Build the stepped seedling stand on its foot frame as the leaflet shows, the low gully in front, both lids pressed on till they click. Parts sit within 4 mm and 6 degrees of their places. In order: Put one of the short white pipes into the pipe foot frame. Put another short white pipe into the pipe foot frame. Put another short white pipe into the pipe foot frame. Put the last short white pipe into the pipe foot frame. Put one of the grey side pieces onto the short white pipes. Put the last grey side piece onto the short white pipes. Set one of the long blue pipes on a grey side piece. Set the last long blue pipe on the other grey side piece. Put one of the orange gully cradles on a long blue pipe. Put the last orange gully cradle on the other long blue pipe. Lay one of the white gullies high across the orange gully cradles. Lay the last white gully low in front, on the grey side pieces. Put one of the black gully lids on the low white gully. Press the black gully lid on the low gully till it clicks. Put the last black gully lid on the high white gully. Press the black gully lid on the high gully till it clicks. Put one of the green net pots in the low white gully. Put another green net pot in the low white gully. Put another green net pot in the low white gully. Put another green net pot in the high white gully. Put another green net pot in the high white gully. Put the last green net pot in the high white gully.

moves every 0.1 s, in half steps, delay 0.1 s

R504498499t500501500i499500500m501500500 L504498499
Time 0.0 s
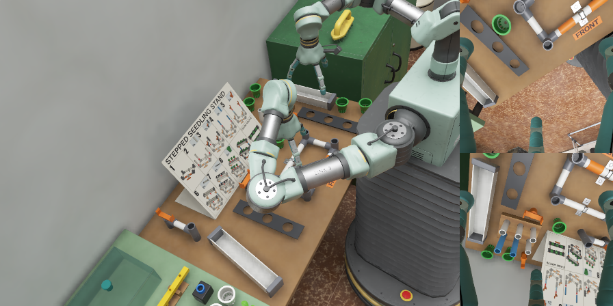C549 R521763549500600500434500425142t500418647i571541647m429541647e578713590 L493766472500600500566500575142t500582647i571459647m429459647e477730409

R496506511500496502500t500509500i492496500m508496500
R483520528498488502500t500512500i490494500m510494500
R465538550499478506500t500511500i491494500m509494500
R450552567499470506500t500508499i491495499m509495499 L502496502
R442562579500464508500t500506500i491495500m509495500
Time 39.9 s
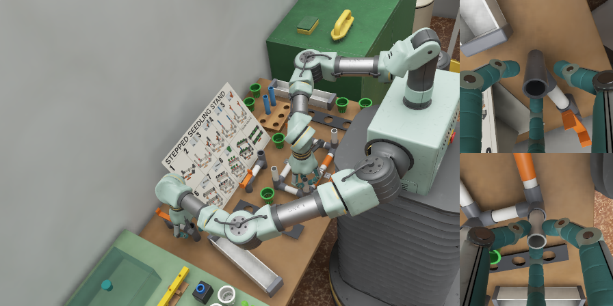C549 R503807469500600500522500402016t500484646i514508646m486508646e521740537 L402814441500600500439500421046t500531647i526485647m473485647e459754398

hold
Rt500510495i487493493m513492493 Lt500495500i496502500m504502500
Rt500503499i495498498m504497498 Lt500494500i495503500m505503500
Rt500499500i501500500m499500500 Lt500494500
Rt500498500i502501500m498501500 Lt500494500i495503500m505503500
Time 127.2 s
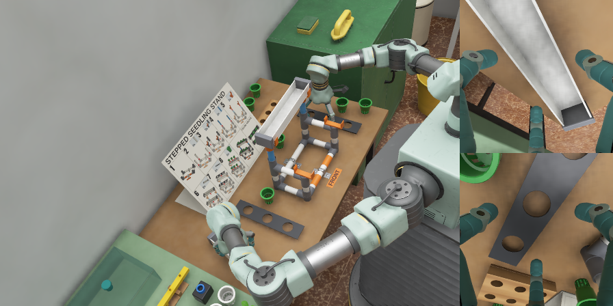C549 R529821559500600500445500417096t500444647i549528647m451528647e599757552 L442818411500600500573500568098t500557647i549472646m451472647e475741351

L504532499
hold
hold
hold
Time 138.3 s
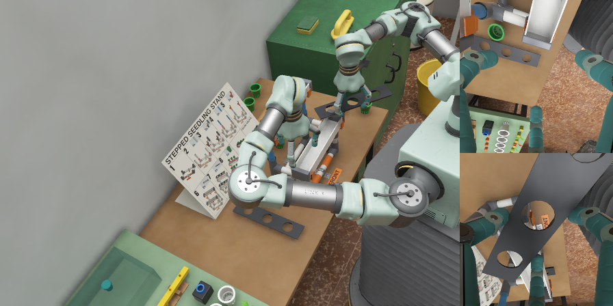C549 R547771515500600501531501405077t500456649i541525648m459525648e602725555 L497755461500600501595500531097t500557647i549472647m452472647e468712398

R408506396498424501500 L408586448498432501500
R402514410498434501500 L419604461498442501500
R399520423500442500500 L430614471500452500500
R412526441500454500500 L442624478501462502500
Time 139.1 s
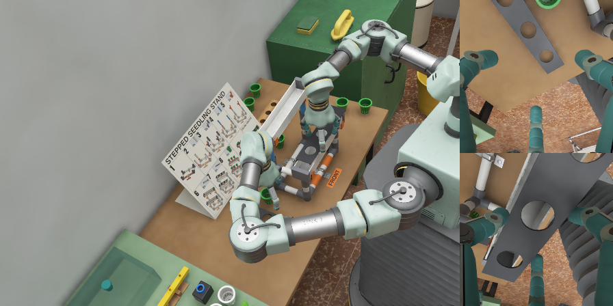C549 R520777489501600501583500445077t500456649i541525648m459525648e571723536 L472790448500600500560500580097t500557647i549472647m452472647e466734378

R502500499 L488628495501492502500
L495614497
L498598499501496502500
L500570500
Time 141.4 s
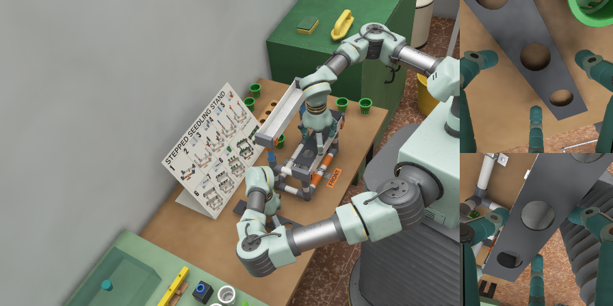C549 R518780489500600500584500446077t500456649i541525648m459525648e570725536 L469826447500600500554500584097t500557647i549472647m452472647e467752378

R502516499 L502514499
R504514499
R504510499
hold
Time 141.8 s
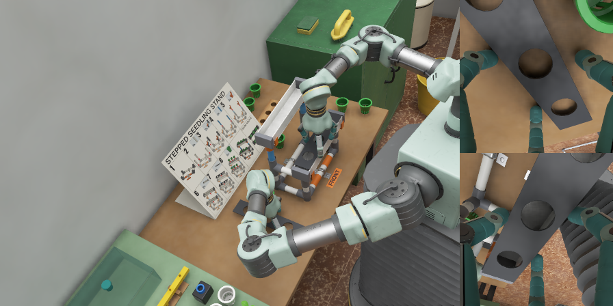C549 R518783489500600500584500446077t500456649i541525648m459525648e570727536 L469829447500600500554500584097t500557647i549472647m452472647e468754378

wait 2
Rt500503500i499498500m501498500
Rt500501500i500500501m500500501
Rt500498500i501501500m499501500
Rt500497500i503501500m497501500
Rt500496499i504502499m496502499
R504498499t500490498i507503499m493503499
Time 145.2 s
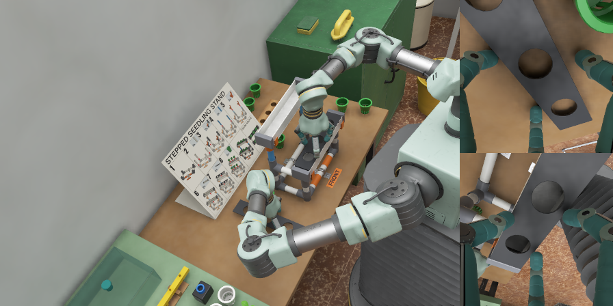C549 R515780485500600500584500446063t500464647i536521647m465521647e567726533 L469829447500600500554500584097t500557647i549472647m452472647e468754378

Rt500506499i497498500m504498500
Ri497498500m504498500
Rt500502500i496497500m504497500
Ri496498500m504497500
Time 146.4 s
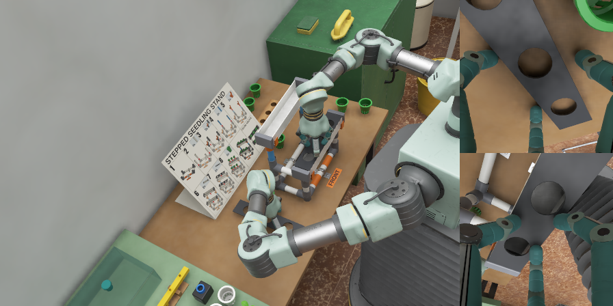C549 R515781485500600500584500446043t500471647i527515646m475514646e566727533 L469829447500600500554500584097t500557647i549472647m452472647e468753378

R502534501m501500501
hold
Ri498499501
hold
hold
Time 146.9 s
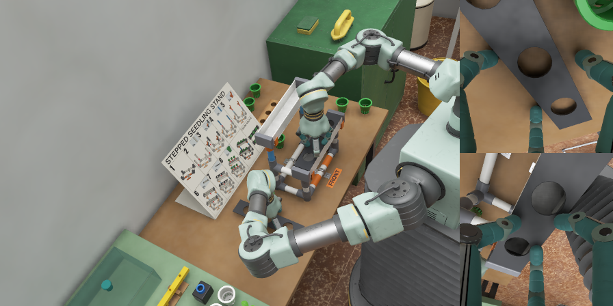C549 R515782485499600500584501446043t500472646i527516646m475515646e566727533 L469829447500600500554500584097t500557647i549472647m452472647e468754378

Lt500491500i494504500m506504500
Lt500494501i496503501m504503501
Lt500494501i496502501
Lt500495501i497502501m503502501
Lt500494501i496502501m504502501
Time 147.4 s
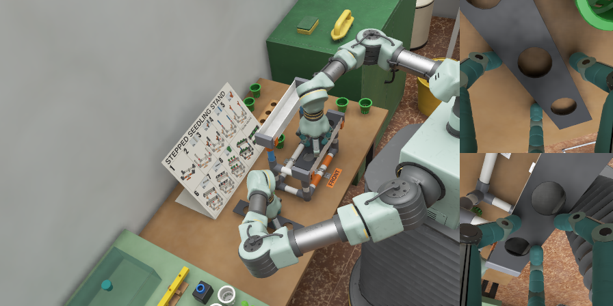C549 R515782485499600500584501446043t500472646i527516646m475515646e566727533 L469829447500600500554500584086t500550648i545474648m456474647e468754378

Lt500494501i496502501m504502501
Lt500494500i496503500m504502500
Lt500493500i496503500m504503500
Lt500493500
Lm503504500
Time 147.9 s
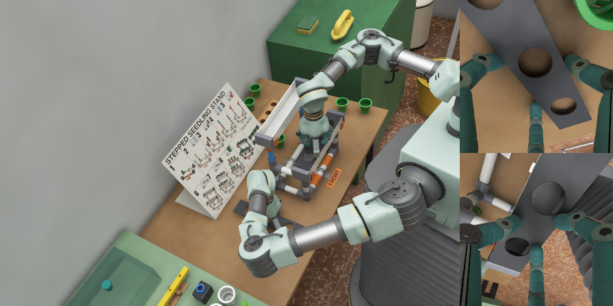C549 R515782485499600500584501446043t500472646i527516646m475515646e566727533 L469829447500600500554500584078t500544649i542475648m459475648e468754378

Li498502500
Lm502504500
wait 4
L499502502
hold
hold
hold
R502514501i499500500 L500476500
R502494501i499500500m501500500 L501448502
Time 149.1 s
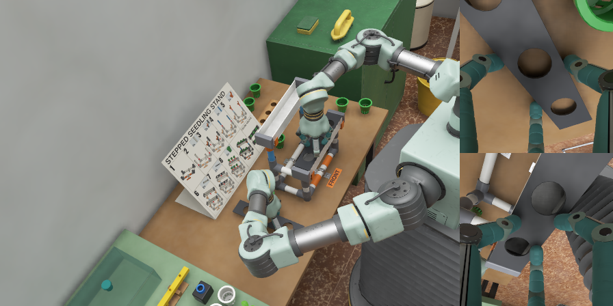C549 R515782485499600500584501446043t500472646i527516646m475515646e566727533 L469829447500600500554500584077t500543649i541475648m459476648e468754379

R505472503t500498500i501501500m499501500 L505410503500498500500
R512452507t500496500i503501500m497501500 L511386503500496500500
R530436521500498500500t500490500i507504500m492504500 L521368503500494500500
R550438539t500489500i508504500m490505500 L528362503500492500500
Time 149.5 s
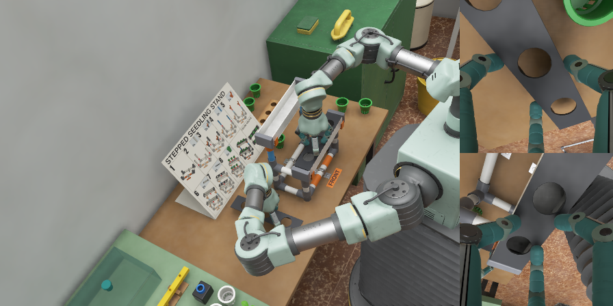C549 R515779486500600500584500446045t500470646i528517646m475515646e567725533 L469818447500600500554500584078t500543649i542474648m459476648e467748377

R571448564500496500500 L535360505500488500500
R585462585500496500500i503502501e588482566 L540362510498484501500
R591476600500496500500 L547364514498482501500
R591490608500496500500t500499500 L554368517498478501500
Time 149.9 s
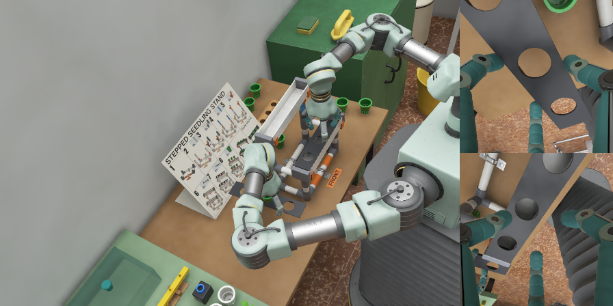C549 R524770494500600500585500447064t500460646i535520646m465520646e577719541 L473796448500600501548500588078t500543649i542474648m459476648e466738378

R586500614500494500500 L561370519500476500500
R579510618 L567374519500472500500
R571518620500494500500 L573378524500468500500
R564526624 L576382529500464500500
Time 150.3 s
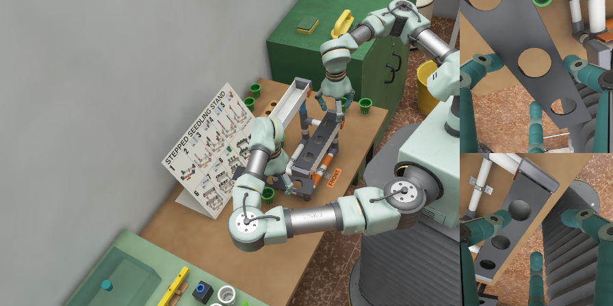C549 R538769513500600500586500450065t500459646i535521647m465520646e596718552 L482775451500600500536500593078t500543649i542474648m459476648e465727384

R556534626500494500500 L579386539500458500500
R548540628 L579390547500454500500
R540548626502494499500 L577394558499448498500e519446605
R531556626 L576400567499444498500
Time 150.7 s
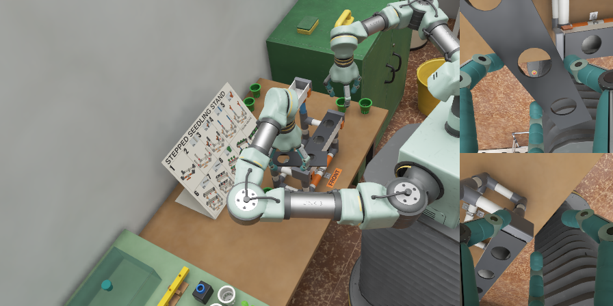C549 R547775533500600499588500452065t500459646i535521647m465520646e613721558 L494756457499600500515500599078t500543649i542474648m459476648e466717396

R524566622502496499500 L569408581499436498500
R519574617500496500500 L560418594500432500500
R512584607500496500500 L544432610500426500500
R509596597502496499500 L526446621500424500500e557450607
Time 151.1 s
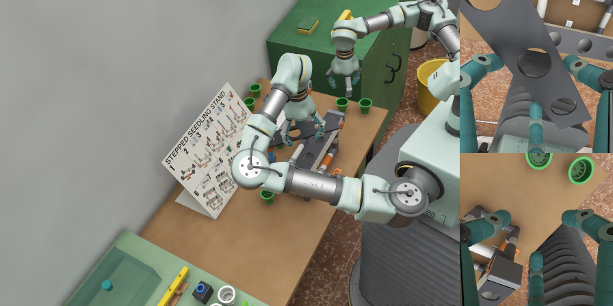C549 R551785554500600499589500454065t500459646i535521647m465520646e621726560 L506741470500600500480500598078t500543649i542474648m459476648e471708414

R504602578 L505466629500426500500
R503604557 L487484632501428502500
R500596533 L472508627501434502500
R500580516 L460526622501440502500
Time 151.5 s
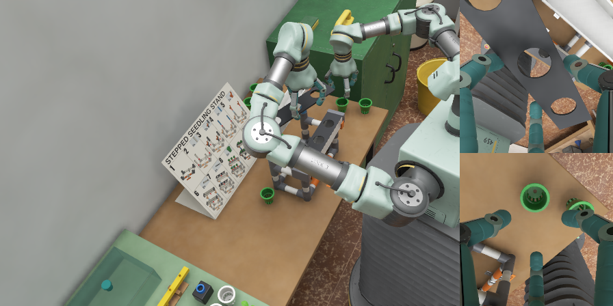C549 R552802569501600499590499456065t500459646i535521647m465520646e621735560 L508734491501600499442501581078t500543649i542474648m459476648e481701431

R499552504 L457546604502450501500
L460560583502460501500
L471570553502474501500
L481568530502486501500
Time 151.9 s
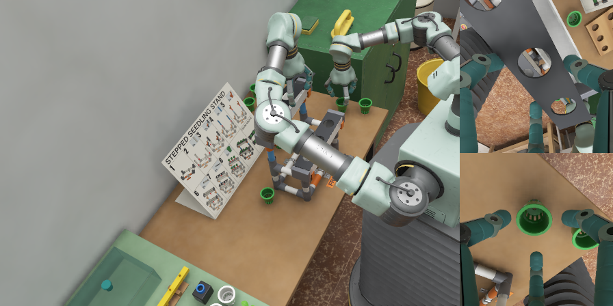C549 R552813571500600500590499456065t500459646i535521647m465520646e620741560 L502740510500600499420501560078t500543649i542474648m459476648e487704444

L490548511
hold
hold
L501500496500500500500
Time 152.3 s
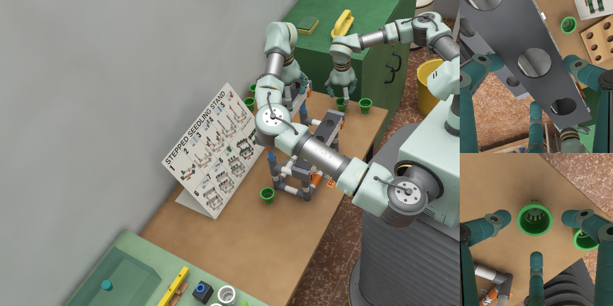C549 R551813571500600500590500456065t500459646i535521647m465520646e620741560 L499749514500600500416500554078t500543649i542474648m459476648e487710447

hold
hold
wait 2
R498496494 L500496494
L500496492
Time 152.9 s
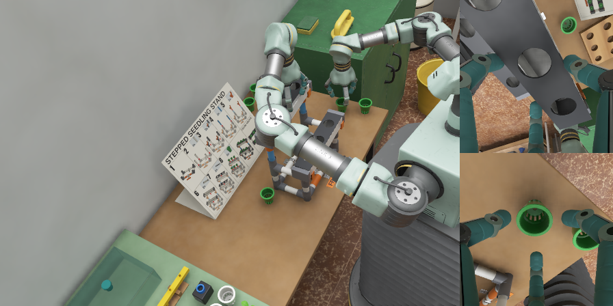C549 R552813571500600500590500456065t500459646i535521647m465520646e620741560 L499750514500600500416500554078t500543649i542474648m459476648e487710447

hold
R499496496 L500496494
hold
hold
R498510501 L499500496501500502500
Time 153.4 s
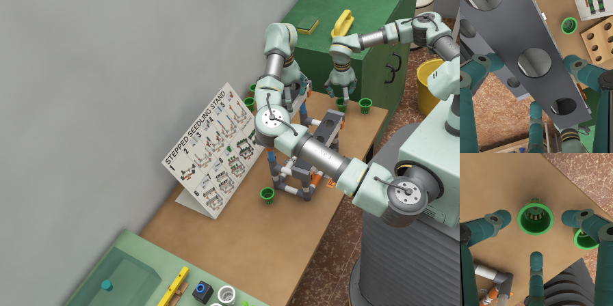C549 R551813571500600500590500456065t500459646i535521647m465520646e620741560 L499749513500600500416500554078t500543649i542474648m459476648e487710447

R498522501 L499502496
R498536501 L499508496
R500542500 L499512496
R499540498 L499516498
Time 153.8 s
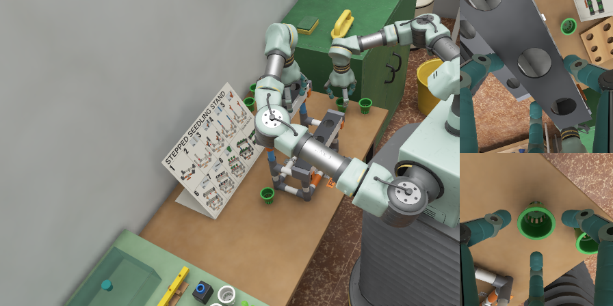C549 R551816571500600500590500456065t500459646i535521647m465520646e619743560 L499750513499600500416499555078t500543649i542474648m459476648e486711447

R499534496 L499516498
R499520496 L501516496
L501514496
L501510496
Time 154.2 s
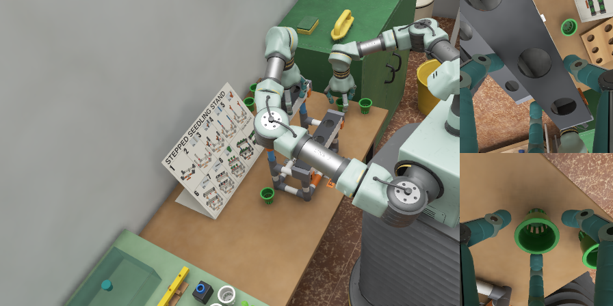C549 R551822571500600500590500456065t500459646i535521647m465520646e618746559 L498753514499600500416499554078t500543649i542474648m459476648e486713447

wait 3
L501500496t500497500i499501500m501502500
Lt500499500i500500501m500500501
Lt500502500i501499500m499499500
Lt500503500i503499500m497499500
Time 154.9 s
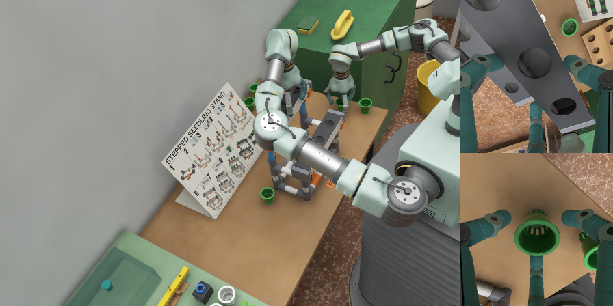C549 R551823571500600500590500456065t500459646i535521647m465520646e618747559 L499754513499600500416499555079t500544649i542474649m459475649e485714447

L501498496t500504499i504498499m496498499
Lt500510498i508496499m493497499
Li506497499
Lt500506499i503500499m498499499
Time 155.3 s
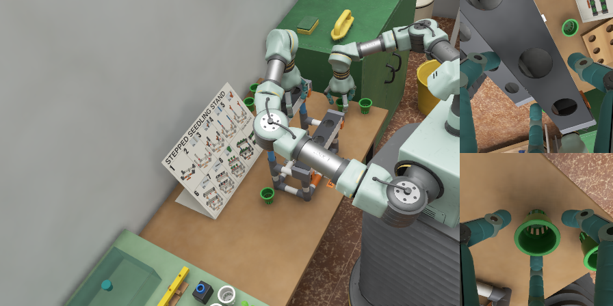C549 R551823571500600500590500456065t500459646i535521647m465520646e618747559 L499755513499600500416499555090t500551648i547471648m454473648e485714447

Lt500501499i498502499m501501499
L503496495t500499499i497503499
L503492495
L503486495t500499500
L501480498501500498500
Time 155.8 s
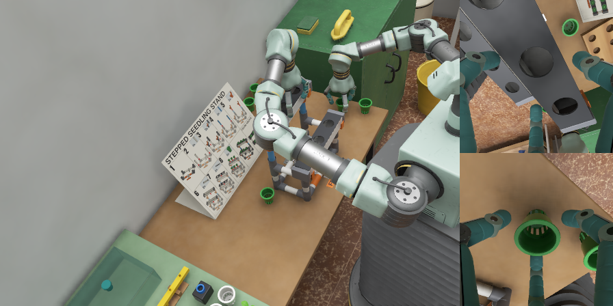C549 R551823571500600500590500456065t500459646i535521647m465520646e618747559 L499754513499600500416499554091t500554647i546473647m454473647e485714446

L502478499
L506480507
L508486514
L510492520
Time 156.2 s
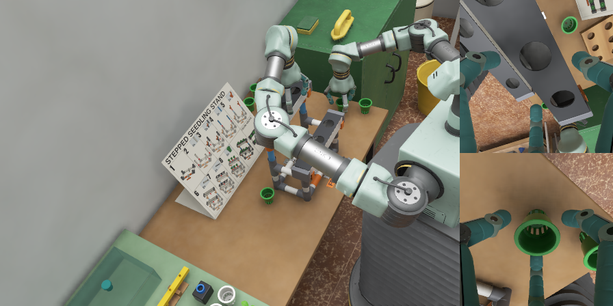C549 R551823571500600500590500456065t500459646i535521647m465520646e618747559 L499751514500600500416500554090t500553647i546473647m454473647e486712447

L510496520
L508498514
hold
hold
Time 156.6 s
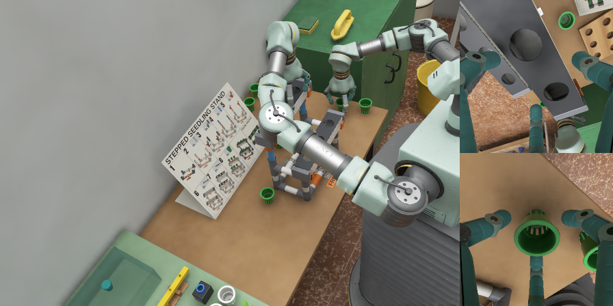C549 R551823571500600500590500456065t500459646i535521647m465520646e618747559 L501751518500600500416500555090t500553647i546473647m454473647e489711450

hold
Lt500491500i494503500m506504500
Li495503500
Lt500492500i495503500
Lt500493500i496503500m505503500
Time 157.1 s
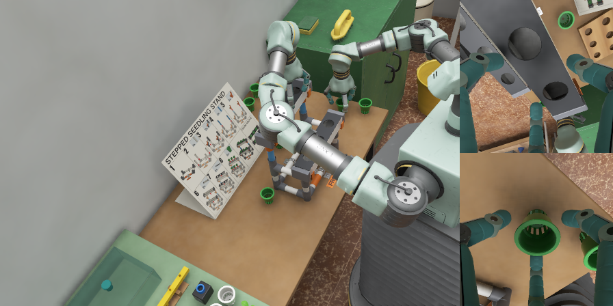C549 R551823571500600500590500456065t500459646i535521647m465520646e618747559 L501751518500600500416500555079t500546647i542476647m459476647e489711450

Lt500494500i496502500m504503500
Lt500494500i496502500m504502500
Lt500494500i496502500m504502500
Lt500494500i496502500m504502500
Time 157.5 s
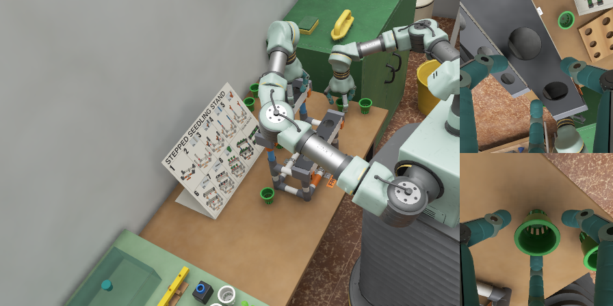C549 R551823571500600500590500456065t500459646i535521647m465520646e618747559 L501751518500600500416500555068t500539647i538478647m463479647e489711450

Lt500494500m504502500
Lt500494500i497502501m504502500
Lt500494499i497502500m504502500
Li496502500m504502500
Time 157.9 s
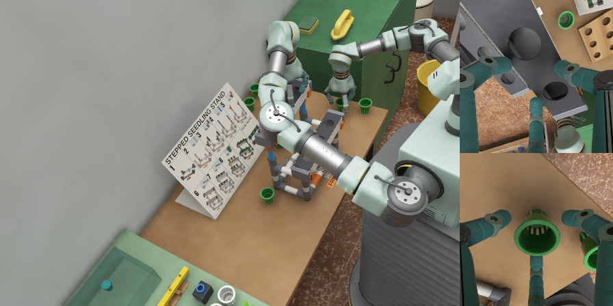C549 R551823571500600500590500456065t500459646i535521647m465520646e618747559 L501751518500600500416500554057t500531647i535480647m467481647e489711450

Lt500498500i496502500m504502500
Li496502500m504502500
L499500498i496502500m504502500
L499504498i496502500m504503500
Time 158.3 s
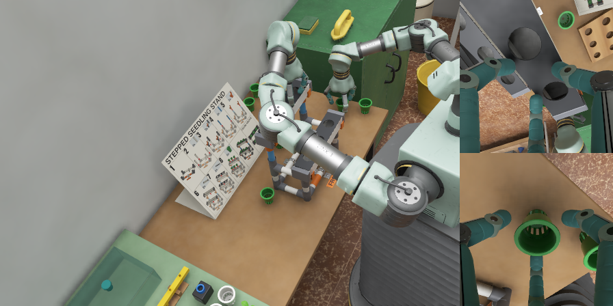C549 R551823571500600500590500456065t500459646i535521647m465520646e618747559 L501751518500600500416500554049t500529647i530482647m472483647e489711450

L501512496i496502500
L501518496i496502500e498524507
L501522496i497502500
L499528496i497502500m502501500
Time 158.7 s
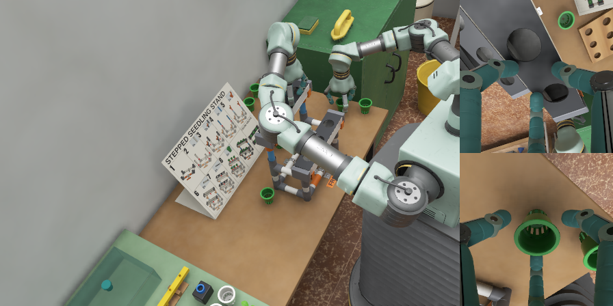C549 R551822571500600500590500456065t500459646i535521647m465520646e618747559 L501752518500600500416500554044t500529647i527484647m474486647e489712450

L499534498t500499500i498501500m503501499
L498534499m504500499
L498536499m503500500
Lm502500500
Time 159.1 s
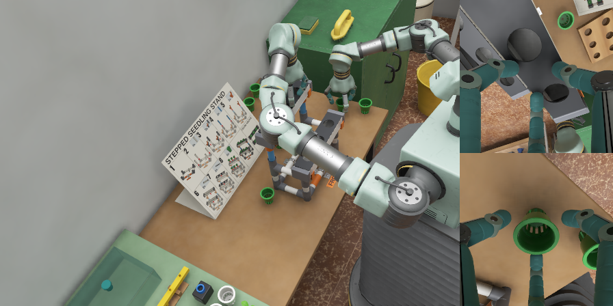C549 R551822571500600500590500456065t500459646i535521647m465520646e618747559 L501752518499600501416499554044t500529646i527484646m475486646e489713451

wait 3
L498522499
L498508499
L498496499
L499488498
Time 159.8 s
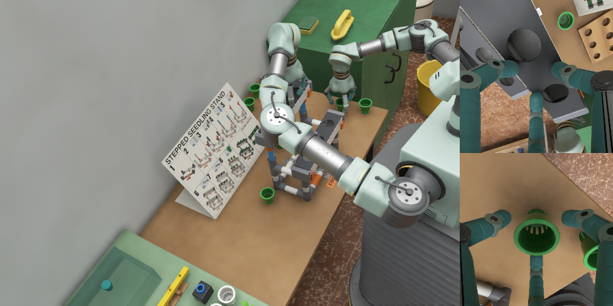C549 R551823571500600500590500456065t500459646i535521647m465520646e618747559 L501752518500600500416499554044t500528647i527484646m475485646e489713451

L501486496
hold
hold
hold
